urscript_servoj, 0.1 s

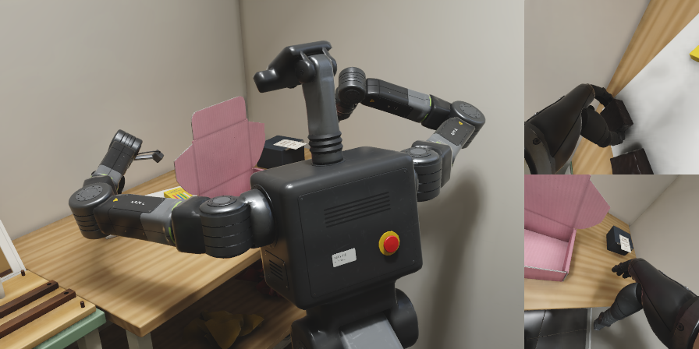R joints 101 61 -61 127 -105 98 -119, 448 -231 143, 0 0 -100, 100 0 0, 96, tips 15 -12 123, 21 106 124, 4 106 125, -13 107 122, -28 104 102. L joints 95 40 -76 71 49 -76 31, 694 335 33, -3 29 -96, -100 -9 0, 57, tips 15 -10 124, 24 -83 126, 7 -82 126, -10 -40 66, -21 -39 60. Torso joints 179. Base. Camera -907 560 701, 85 -37 -37, -42 -90 -8
servoj([1.7660, 1.0572, -1.0645, 2.2198, -1.8314, 1.7062, -2.0719]) # right
rq_move(0) # right
set_thumb([0.015, -0.012, 0.123]) # right
set_index([0.021, 0.106, 0.124]) # right
set_middle([0.004, 0.106, 0.125]) # right
set_ring([-0.013, 0.107, 0.122]) # right
set_little([-0.028, 0.104, 0.102]) # right
servoj([1.6532, 0.6897, -1.3296, 1.2313, 0.8592, -1.3294, 0.5418]) # left
rq_move(103) # left
set_thumb([0.015, -0.010, 0.124]) # left
set_index([0.024, -0.083, 0.126]) # left
set_middle([0.007, -0.082, 0.126]) # left
set_ring([-0.010, -0.040, 0.066]) # left
set_little([-0.021, -0.039, 0.060]) # left
set_torso([0.179])
set_base([0.000, 0.000, 0.0000])

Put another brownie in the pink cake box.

rq_move(141) # left
set_thumb([0.015, -0.013, 0.124]) # left
set_index([0.024, -0.082, 0.125]) # left
set_middle([0.007, -0.081, 0.125]) # left
set_little([-0.021, -0.040, 0.060]) # left
